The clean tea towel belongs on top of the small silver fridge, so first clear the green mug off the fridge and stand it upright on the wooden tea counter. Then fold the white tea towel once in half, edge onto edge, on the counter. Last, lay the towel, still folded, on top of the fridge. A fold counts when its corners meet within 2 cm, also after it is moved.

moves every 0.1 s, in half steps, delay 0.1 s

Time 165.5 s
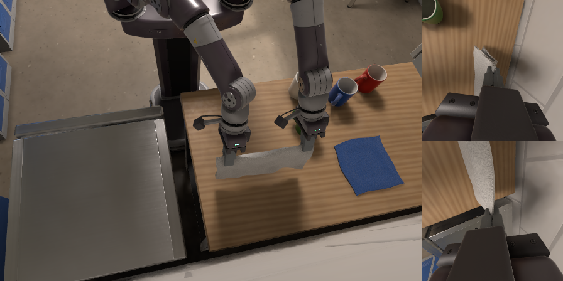C567 R524690315500591459517459410006e485615392 L581690326520591463510460409003e552603406

hold
hold
L499496502
hold
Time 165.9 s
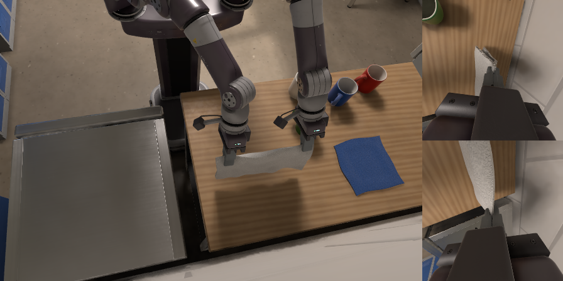C567 R524690315500591459517459410006e485615392 L581690326520591463510461409003e552603406

hold
hold
hold
hold
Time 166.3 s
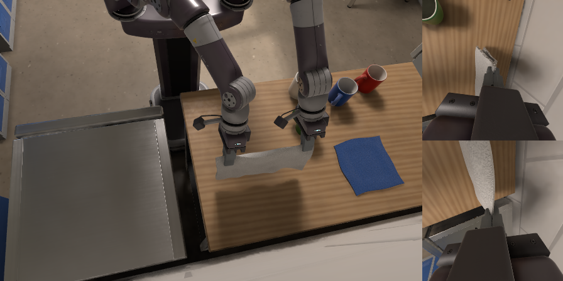C567 R524690315500591459517459410006e485615392 L581690326520591463510461409003e552603406

hold
hold
R494510513503500500500 L495510514502500501500
R490522527506500499500 L491524526503500502500
R489534539507500500500 L489536536505500503500
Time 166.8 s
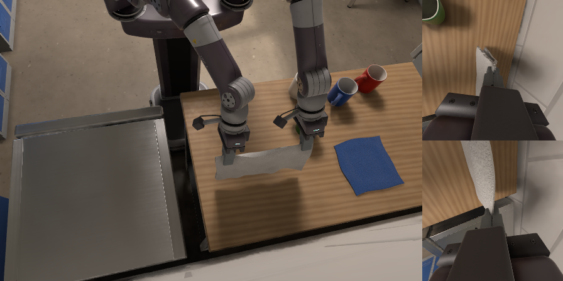C567 R524692316501592460517461410006e485615392 L580692328520591464511462408003e552603406

R488542548509500501500 L488544545507502505500
R488548551509500501500 L488548551508502506500
R487550552510498500500 L488550551507502507500
R486552554510498500500 L487554552509502509500
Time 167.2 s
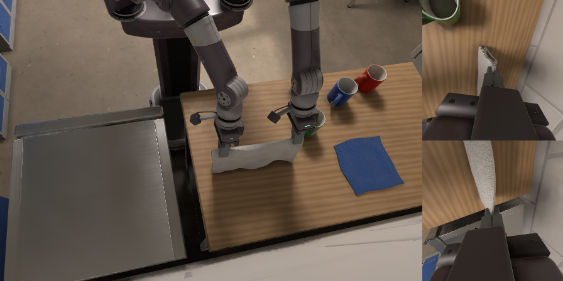C567 R522702326500594466518466408006e485613394 L578702337516594469511467406003e553603407

R486552554512500501500 L487554552509502509500
R487552552512500501500 L487554552509502509500
R489552553510500500500 L487554552509502509500
R489552553508500499500 L487554552509502509500
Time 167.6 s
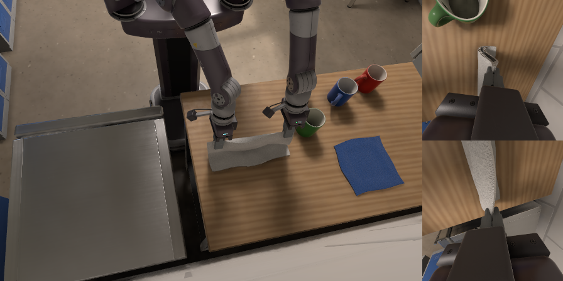C567 R519715339500597474518474405006e486614394 L576716350509596475511474404003e556606407

R487550552509500501500 L486550551507502507500
R487544550507500500500 L487544550504502508500
R488538548506500499500 L489538546504500508500
R489532546506500499500 L489534543504500505500
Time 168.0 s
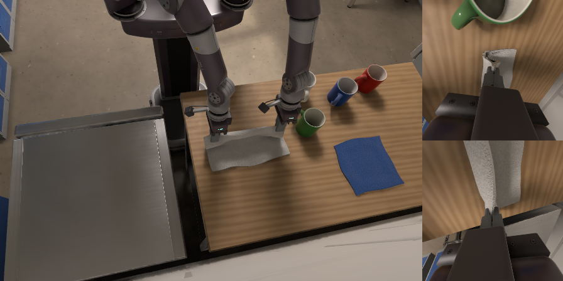C567 R517725348500598478518479404006e488616395 L574726359504598479512479403003e559609406

R489528543 L487530542502502504500
R488528541504498501500 L489526539502502504500
R491526540 L489526539502500504500
R492522536503500500500 L490522535502500504500
